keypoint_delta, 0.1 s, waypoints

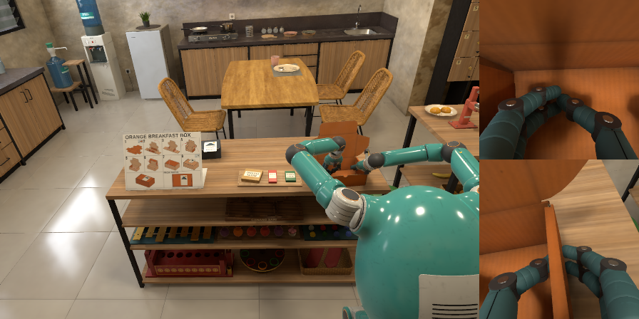R 578 979 1373, -2 70 72, 100 8 -5, 4, tips 0 -10 143, 12 10 145, -12 13 146. L 428 983 1366, 2 94 34, 100 0 -4, 0, tips 0 6 145, 12 -6 146, -12 -3 146. Base. Camera 1813, -3 54 84, 100 6 0

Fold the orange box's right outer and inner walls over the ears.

R479501510512501500503499500t500515493i500487494m500483492 L482500511502500499502500500t500498499i500501500m500501500 B500500500
